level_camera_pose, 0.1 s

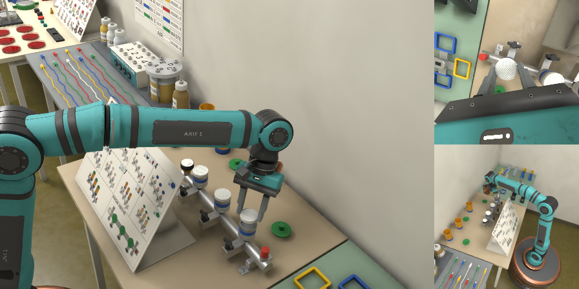R 125 752 709, -14 95 -28, -90 0 44, 45. Base. Camera 901, 3 61 80, 100 -5 0
R531688427486595472410500544045 B500500500

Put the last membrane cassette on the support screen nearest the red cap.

R531689427486595472410500544042
